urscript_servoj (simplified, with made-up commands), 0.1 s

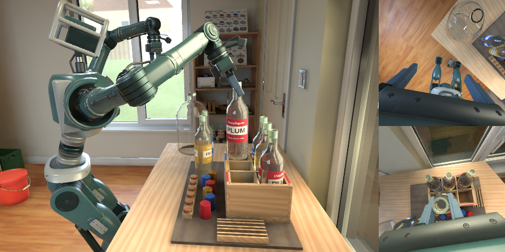R joints 129 68 -100 92 -97 94 43, 502 -449 391, 46 -20 -86, -39 -92 0, 28. L joints 154 29 -121 88 -38 99 -132, 389 150 460, 0 0 -100, 0 -100 0, 110. Torso joints 382. Base. Camera 30 -1167 509, 36 89 -26, 92 -38 -3
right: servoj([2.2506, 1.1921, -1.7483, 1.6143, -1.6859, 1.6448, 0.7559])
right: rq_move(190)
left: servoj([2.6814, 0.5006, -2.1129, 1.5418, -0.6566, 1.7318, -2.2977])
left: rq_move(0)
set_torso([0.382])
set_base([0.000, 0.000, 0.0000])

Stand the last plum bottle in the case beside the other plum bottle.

right: servoj([2.3079, 1.2821, -1.7624, 1.5924, -1.7221, 1.6847, 0.6972])
right: rq_move(255)
left: servoj([2.6851, 0.5064, -2.1133, 1.5483, -0.6574, 1.7313, -2.2965])
set_base([0.000, 0.000, 0.0002])
